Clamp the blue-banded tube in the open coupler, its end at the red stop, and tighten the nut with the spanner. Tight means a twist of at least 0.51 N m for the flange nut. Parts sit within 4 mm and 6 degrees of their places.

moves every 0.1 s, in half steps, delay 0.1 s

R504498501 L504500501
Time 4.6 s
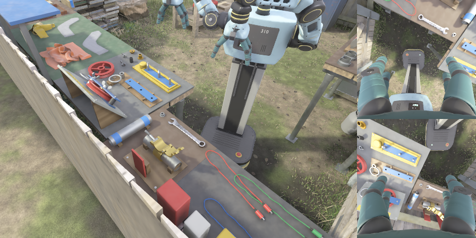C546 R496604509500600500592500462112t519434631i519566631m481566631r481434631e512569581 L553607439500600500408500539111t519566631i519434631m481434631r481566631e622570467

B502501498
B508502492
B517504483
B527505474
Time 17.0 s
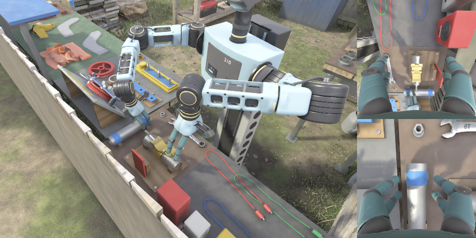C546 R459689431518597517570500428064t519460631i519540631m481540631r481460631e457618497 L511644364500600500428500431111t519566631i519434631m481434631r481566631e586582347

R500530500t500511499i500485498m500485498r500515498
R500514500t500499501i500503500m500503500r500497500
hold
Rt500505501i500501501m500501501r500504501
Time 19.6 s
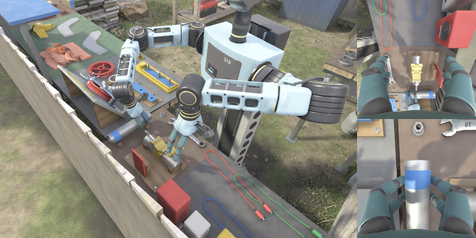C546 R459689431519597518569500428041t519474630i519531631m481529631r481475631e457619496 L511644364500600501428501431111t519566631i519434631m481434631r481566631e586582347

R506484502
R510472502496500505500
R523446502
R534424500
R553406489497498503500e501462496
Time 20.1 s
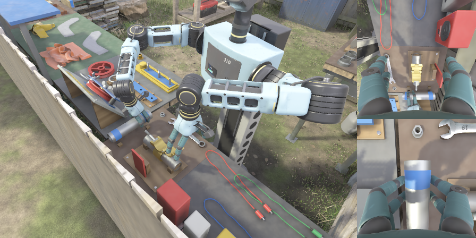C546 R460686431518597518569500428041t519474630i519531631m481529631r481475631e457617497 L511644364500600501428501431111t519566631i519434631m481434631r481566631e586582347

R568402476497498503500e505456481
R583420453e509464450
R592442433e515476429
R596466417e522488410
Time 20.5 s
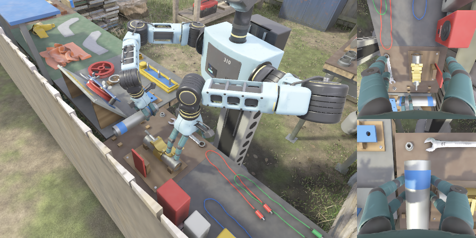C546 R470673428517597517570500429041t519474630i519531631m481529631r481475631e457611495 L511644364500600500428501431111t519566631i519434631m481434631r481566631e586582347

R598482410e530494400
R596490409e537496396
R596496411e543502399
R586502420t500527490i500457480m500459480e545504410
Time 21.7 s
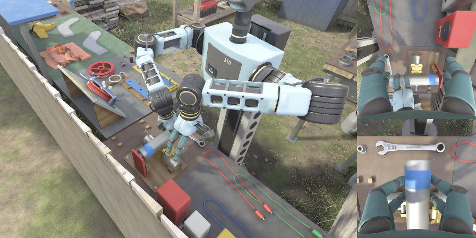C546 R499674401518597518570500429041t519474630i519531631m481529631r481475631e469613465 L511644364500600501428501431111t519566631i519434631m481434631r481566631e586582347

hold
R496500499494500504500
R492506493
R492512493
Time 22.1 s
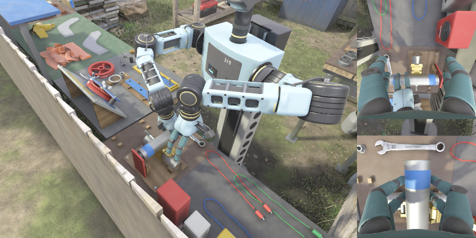C546 R498674400517597517570500429041t519474630i519531631m481529631r481475631e469613465 L511644364500600501428501431111t519566631i519434631m481434631r481566631e586582347

R495518496499500502500t500520493i500466487m500468487r500532486
R500514500t500507499i500488498m500488498r500512497
Rt500499500i500501500m500501500r500499500
R501498503497500503500t500497500i500503500m500503500r500497500
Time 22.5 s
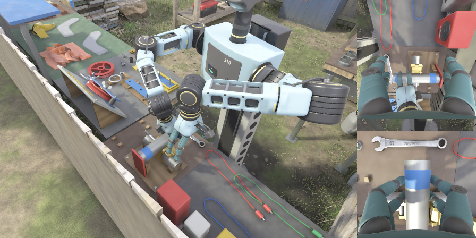C546 R497677399517597517570500429043t519473630i519532631m481529631r481475631e470615464 L511644364500600501428501431111t519566631i519434631m481434631r481566631e586582347

Rt500495500i500505500m500505500r500495500
Rt500488500i500511500m500511499r500486499
Rm500510500r500486500
Rt500493501i500504500m500506500r500490500
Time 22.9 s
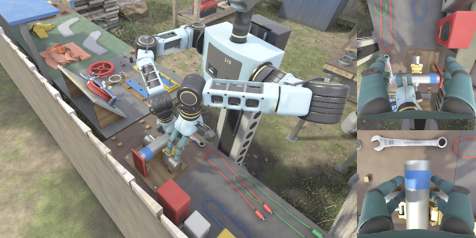C546 R498677399516597516570500429058t519464630i519539631m481536631r481466631e470615464 L511644364500600501428501431111t519566631i519434631m481434631r481566631e586582347

Rr500496500
Ri500498500
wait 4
R499500504
hold
hold
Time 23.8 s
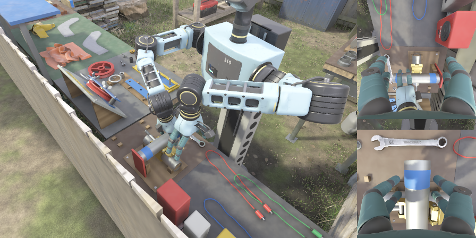C546 R497677399516597516570500429064t519460631i519541631m481540631r481460631e470615464 L511644364500600501428501431111t519566631i519434631m481434631r481566631e586582347

R501498504
hold
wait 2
R504488506t500497500i500502500m500503500r500497500e500490500 Lt500488500i500512500m500512500r500488500
R507474511e499478504
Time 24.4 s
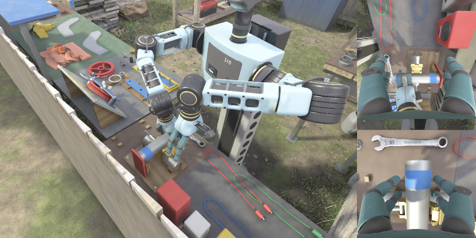C546 R497677399516597516570500429064t519460631i519541631m481540631r481460631e469615464 L511644364500600501428501431111t519566631i519434631m481434631r481566631e586582347

R515448518r500498500 Lt500489500i500511500m500511500r500489500
R523428525m500501500 Lt500489499i500510499m500510499r500490499
R528408529i500501500 Lt500489500i500511500m500511500r500489500
R528404534500494500500t500505500i500494500m500494500r500506500 Lt500489500i500511500m500511500r500489500
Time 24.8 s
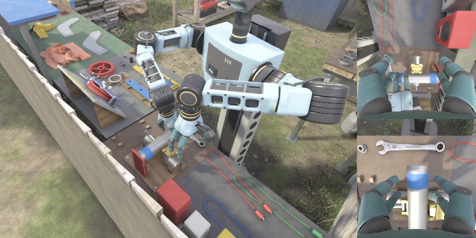C546 R499671401516597516570500429069t519457631i519542631m481543631r481458631e469610466 L511644364500600501428501431089t519552631i519447631m481447631r481553631e586582347

R519416541494476500500t500511500i500488500m500488500r500512500 Lt500488500i500512500m500512500r500488500
R506436549487454500500t500511500i500488500m500488500r500512500 Lt500495500i500511500m500511500r500489500
R493462555481436500500t500512500i500488500m500488500r500512500e474484554 Lt500495500i500504500m500504500r500496500
R484482556477426500500t500504499i500494499m500494499r500506499 Lt500497500i500505500m500505500r500495500
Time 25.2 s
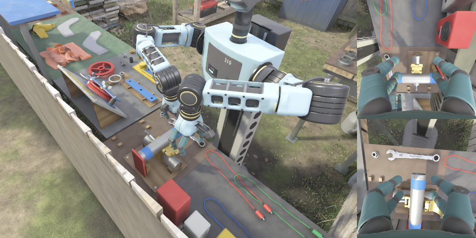C546 R503657407514598514577498436052t519466631i519534631m481534631r481466631e467604471 L511644364500600501428501431062t519539631i519460631m481460631r481540631e586582347

R478494556477420500500t500514497i500479495m500479495r500521495 Lt500492499i500510499m500510499r500490499
R476500555477418500500t500504499i500495499m500495499r500505499 Lt500498500i500503500m500503500r500497500
R477502553477418500500t500514497i500481495m500481495r500519495 L495504509t500491499i500513498m500513498r500487498
R477504553475418499500t500497501i500506502m500506502r500494502 L488512515t500502500i500497500m500497500r500503500
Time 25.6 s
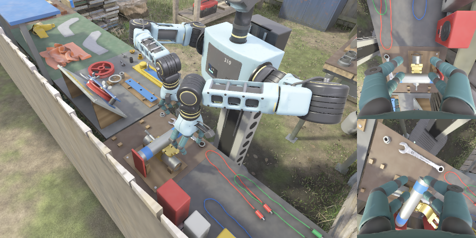C546 R499655415510599505597492475025t519478630i519519629m481519629r481481629e462605482 L511644364500600501428501431049t519533631i519467631m481467631r481533631e586582347

R476506555474418501500i500507502e478522584 L479522524r500503500
R473512558474418501500t500493502e482524591 L473528528
R471518562476418502500e486530599 L475528529
R471530568476420502500e492538610 L478524526
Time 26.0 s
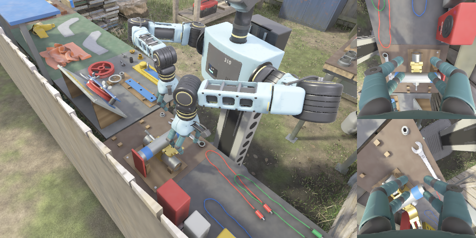C546 R495656424509599495597492522031t519476631i519523631m481523631r481477630e458608496 L508647366500600501428501431052t519534631i519466631m481466631r481534631e582582348

R473550575478426501500e500544617 L488516517
R473570582480436501500e510546620 L495508509499500502500
R477590581487454500500
R483604577
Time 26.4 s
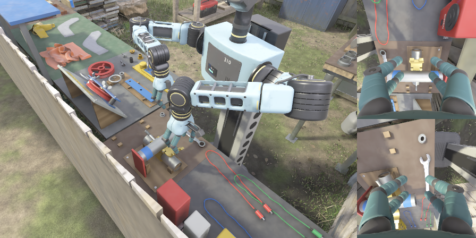C546 R490663435513598486579498561034t519475631i519525631m481525631r481475631e457615514 L505650369500600500428500431054t519535631i519465631m481465631r481535631e578582349

R488606570
R491600561
R491578548
R496554535
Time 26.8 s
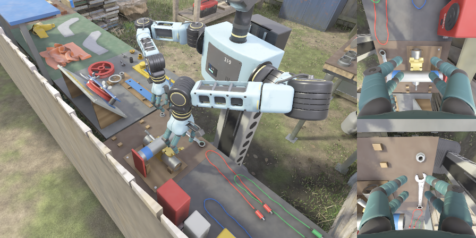C546 R487680446515598484572500569034t519475631i519525631m481525631r481475631e461622529 L505651369500600500428500431054t519535631i519465631m481465631r481535631e578582349

R498530518499500502500
R501514509
hold
hold
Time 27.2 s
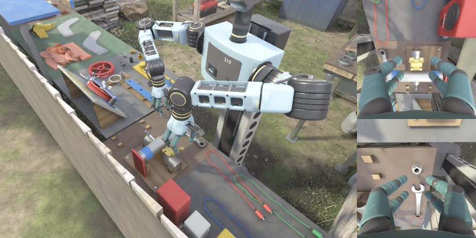C546 R486687451514598484572501569034t519475631i519525631m481525631r481475631e463625534 L505651369500600500428500431054t519535631i519465631m481465631r481535631e578582349

hold
hold
hold
R501498498
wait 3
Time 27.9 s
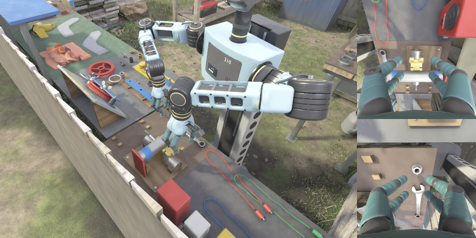C546 R486687450514598484572501569034t519475631i519525631m481525631r481475631e463625533 L505651369500600500428500431054t519535631i519465631m481465631r481535631e578582349

hold
R511496493502514501500 L498504506
R519490483504528499500 L492512510
R532484469508550501500 L486526516
R541478457511566500500e473498428 L482538519
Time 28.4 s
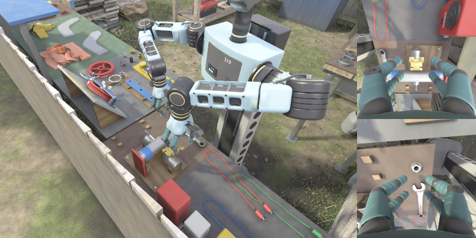C546 R488686449513598485578500563034t519475631i519525631m481525631r481475631e463625532 L504652370500600500428500431054t519535631i519465631m481465631r481535631e577582349

R547476453511578500500 L483546517
R550474450511582500500 L489548513
R551474448511584500500 L495542509
R552474449513584498500 L500532506t500494500i500506500m500506500r500494500
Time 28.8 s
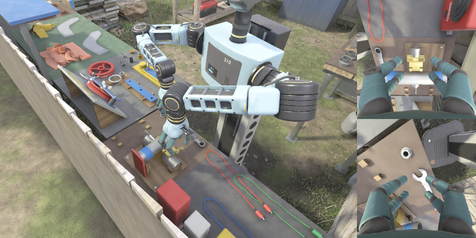C546 R495683441506599487597497525034t519475631i519525631m481525631r481475631e458625519 L502659373500600500428500431054t519535631i519465631m481465631r481535631e572583349

R553474447513584498500 L501520503t500488500i500512500m500512500r500488500
R554476443511584500500 Lt500488500i500512500m500512500r500488500
R559478436511584500500e513496375 Lt500488500i500512500m500512500r500488500
R561482431511584500500e522494374 Lt500499499i500503499m500503499r500497499
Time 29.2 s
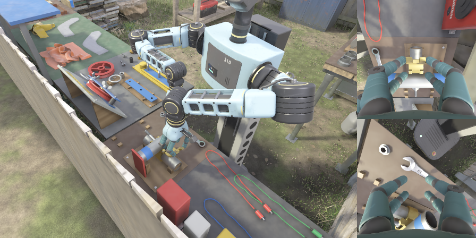C546 R503679432502600492597496478034t519475631i519525631m481525631r481475631e457625501 L501663373500600500428500431035t519525631i519473631m481475631r481525631e571585349

R565484426511582500500 Lt500496498i500510497m500507497r500493497
R563488425511576500500 Lt500491496i500518494m500513495r500487495
R543492433506560500500 Lt500489497i500520494m500515495r500485495
R520496444504540499500 Lt500487497i500521494m500513496r500487496
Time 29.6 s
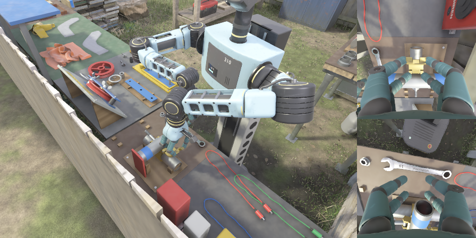C546 R513676420500600499578500438034t519475631i519525631m481525631r481475631e461624480 L501663373500600500428500431033t519524630i519474631m481484628r481515628e570584349

R499498461
R490498475 Li500521493
R488498485 Lr500499500
R489498490
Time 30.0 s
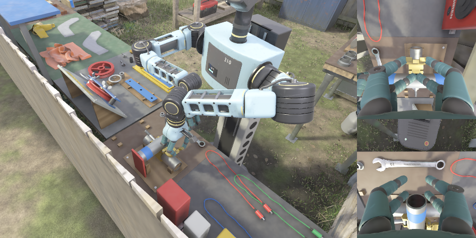C546 R513676414500600501570501428034t519475631i519525631m481525631r481475631e465624472 L501663373500600500428500431032t519523630i519474631m481493626r481507626e571584349

R490500492
R493500495
hold
hold
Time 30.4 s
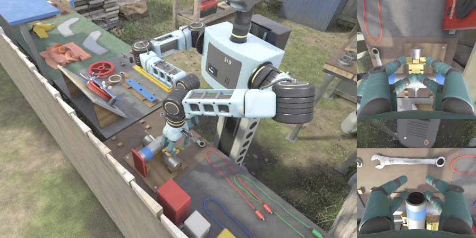C546 R512676412500600501570500428034t519475631i519525631m481525631r481475631e465624472 L501663373500600500428500431032t519523630i519475631m481493626r481507626e571584349

R498498499
hold
Rr500499500
hold
Rm500501500
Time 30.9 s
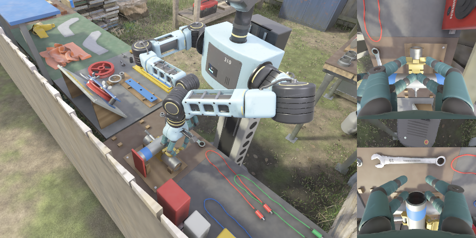C546 R511676412500600500570500428034t519475631i519525631m481525631r481475631e465624472 L501663373500600500428500431032t519523630i519475631m481493626r481507626e571584349

R501500503r500499501
R507500509 L499494504
R514500520 L495488509
R517500536498492499500 L484476520
R514500550496482501500 L473466533
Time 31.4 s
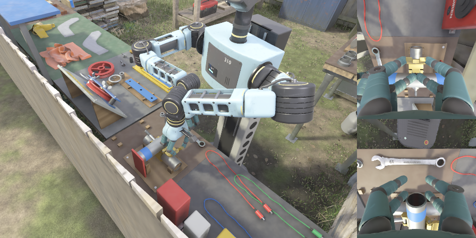C546 R513676413500600500570500428034t519475631i519525631m481526631r481474632e465624472 L501662374500600500428500431032t519523630i519475631m481493626r481507626e570584349

R501502556496468501500r500501499 L460460545
R485504552494460500500 L449462558
R475504546494454500500 L440474566
R472504543494452500500 L436486571
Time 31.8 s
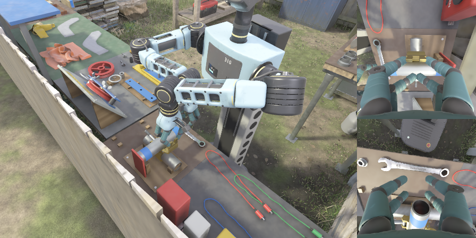C546 R512676421500600497581498441034t519475631i519525631m481526631r481475631e462625478 L495656380500600500428500431032t519523630i519475631m481493626r481507626e565582353

R470504542494452500500 L437504569
R469504540494452500500 L438520567
R469506538494452500500 L443534563e429516549
R469506538494452500500 L448546556
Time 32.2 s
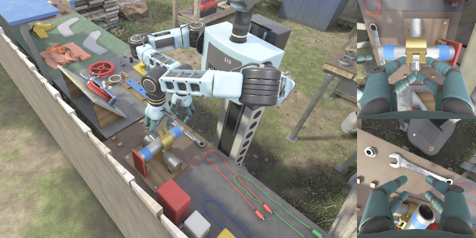C546 R507677428502600493594496466034t519475631i519525631m481526631r481475631e459625489 L484657391501600500428500431032t519523630i519475631m481493626r481507626e553582360

R469508538494452500500 L458550545
R472508537493452502500 L471546534
R472510537493452502500 L481540523
R473510535493452502500 L488532517
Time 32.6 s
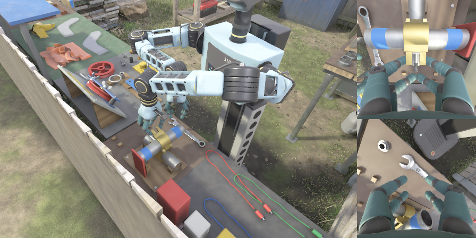C546 R502679433504599490600495492034t519475631i519525631m481526631r481475631e457625500 L477665398501600500428500431032t519523630i519475631m481493626r481507626e544586367

R470512536494452500500e503494567 L491524512
R470514536494452500500 L495518509
R470516536494452500500 L496514505
R471516534493452502500 L496514505
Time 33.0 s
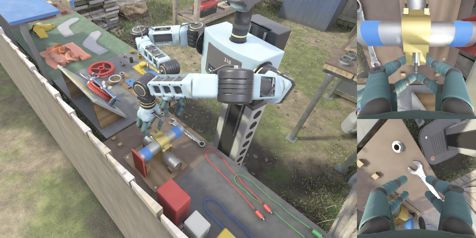C546 R497681439507599487598496520034t519475631i519525631m481526631r481475631e457625512 L476669400500600500428500431032t519523631i519475631m481493626r481507626e541588368

R471518534493452502500 L499512504
R469518533493452502500 L499510504
R469520533494452500500 L499506504
R471520532494452500500 L499504502
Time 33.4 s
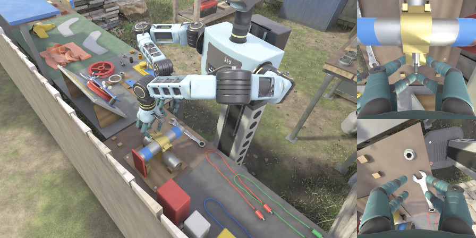C546 R492684444510598486589497545034t519475631i519525631m481526631r481475631e459625522 L475671401500600500428500431032t519523630i519475631m481493626r481507626e540590369

R474518531494456500500
R475516527496460501500
R482510519496472501500
R490506511497484501500
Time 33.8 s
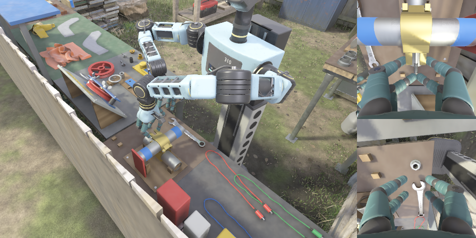C546 R488687449514598485575499566034t519475631i519525631m481526631r481475631e462625531 L475671401500600500428500431032t519523630i519475631m481493626r481507626e540590369

hold
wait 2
L499502504t500489497i500520494m500501500
L496502505t500495499i500509498r500499500
L495502507t500501500i500499500m500499500r500501500
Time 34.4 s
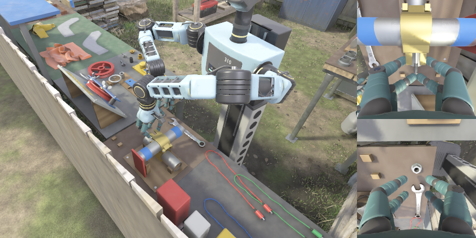C546 R487687450514598485572500569034t519475631i519525631m481526631r481475631e463625533 L475671401500600500428500431032t519523630i519475631m481493626r481507626e539590369

L492502510t500503500i500497500m500498500r500503500
L488500517t500504500i500496500m500496500r500505500
L481500523t500501500i500501500m500490505r500509505
L471506534t500492498i500513497m500501501r500499501
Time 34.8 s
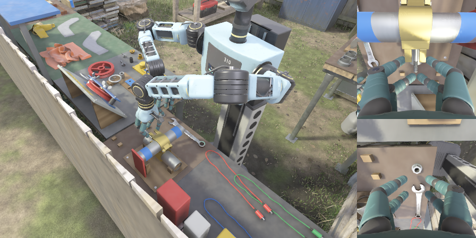C546 R486687450514598485572500569034t519475631i519525631m481526631r481475631e463625533 L473671402500600500428500431037t519526631i519472631m481491626r481509626e538590370

L464516540t500483495i500526492m500514495r500486495
L467526537t500496500i500504500m500494502r500506502
L477534528i500499502m500493503r500507503
L488538517t500505504m500487505r500513505
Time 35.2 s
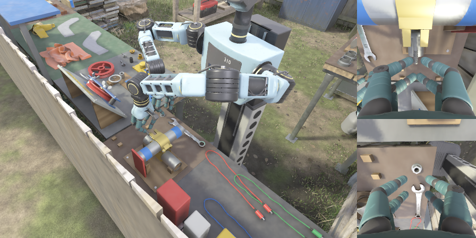C546 R487687450514598485572500569034t519475631i519525631m481526631r481475631e463625533 L468674408500600500428500431010t519515628i519488627m481493627r481507627e533594376

L495540507t500499502i500501502m500500502r500500502
L501536503m500502501
L503532499t500495500i500504500m500504500
L503522499t499494500i500505500m500505500r500495500
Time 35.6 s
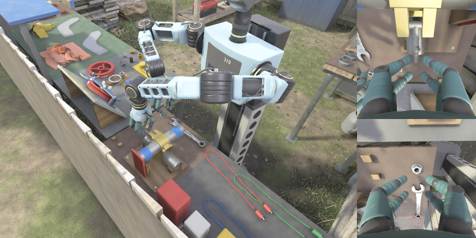C546 R487687450514598485572500569034t519475631i519525631m481526631r481475631e463625532 L466680410500600500428500431019t519518631i519483631m481485631r481515631e531598378

Lt499494500i500505500r500495500
Lt500494500i500505500m500504500r500495500
Lt500494500i500505500m500505500r500495500
Lt500494500i500505500r500495500
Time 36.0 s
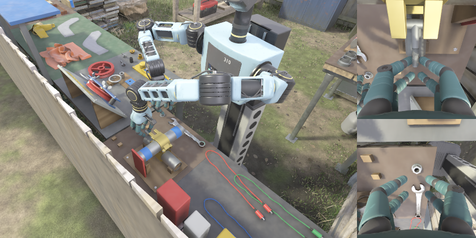C546 R487687450514598485572500569034t519475631i519525631m481526631r481475631e463625533 L466683410500600500428500431007t518511631i519488631m481490631r481510631e530600378

Lt500494500i500505500m500505500r500496500
L503492499t500498500i500501500m500502500r500499500
L503482499t500495497i500509496m500509496r500491496
L504470499t500488492i500520488m500520488r500480488
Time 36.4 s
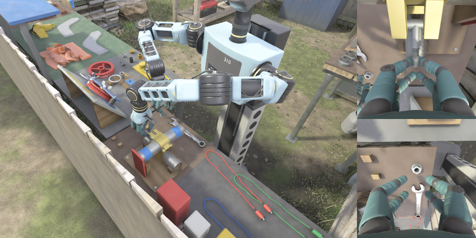C546 R487687450514598485572500569034t519475631i519525631m481526631r481475631e463625533 L466683410500600500428500431000t518506632i519491632m481493632r481507632e530599378

L505458498t500481487i500531479m500529480r500470479
L508450495t500482489i500530480
L512448490i500527482
L518450485i500525484r500472481
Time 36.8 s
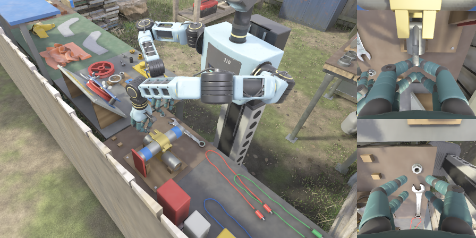C546 R487687450514598485572500569034t519475631i519525631m481526631r481475631e463625533 L466678410500600500428500431000t518501627i519496629m481495630r481505630e532597377

L522448480
L525454479i500526482
L525462479
L524472481
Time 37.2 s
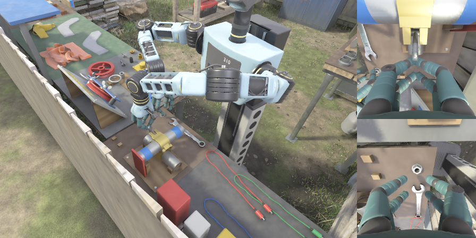C546 R486687450514598485572500569034t519475631i519525631m481526631r481475631e463625533 L469670407499600500428500431000t518501628i519494631m481495630r481505630e535592374

L525480479i500528481
L525486479
L525488477
L525492479
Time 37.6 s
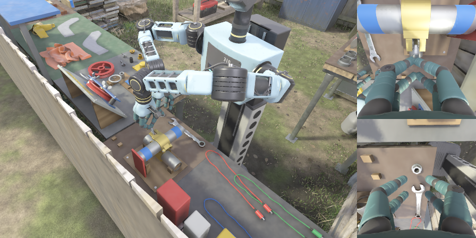C546 R486687450514598485572500569034t519475631i519525631m481526631r481475631e463625533 L472667404499600500428500431000t518501628i519492631m481495630r481505630e538589371

L523494478
L519498483
hold
L506500496
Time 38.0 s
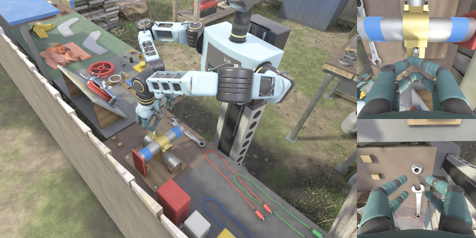C546 R487687450514598485572500569034t519475631i519525631m481526631r481475631e463625533 L475665401499600500428500431000t518501628i519492631m481495630r481505630e541588368

L499498504
L497498508
L497498508
hold
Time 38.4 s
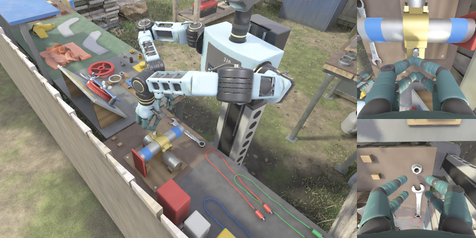C546 R487687450514598485572500569034t519475631i519525631m481526631r481475631e463625532 L474665401500600500428500431000t518501628i519492631m481495630r481505630e541588369

L499504502
hold
hold
hold
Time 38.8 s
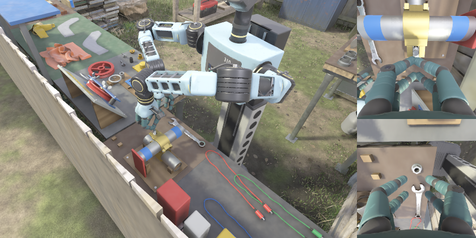C546 R487687450514598485572500569034t519475631i519525631m481526631r481475631e463625533 L474666402500600500428500431000t518501628i519492631m481495630r481505630e540589369

hold
Lt500489494i500526484m500524485r500476484
Lt500495497i500517490m500515491r500485491
Lt500502500i500507496m500505496r500494496
Lt500505502i500502499m500500499r500499499
Lt500504501i500501498r500499499
hold
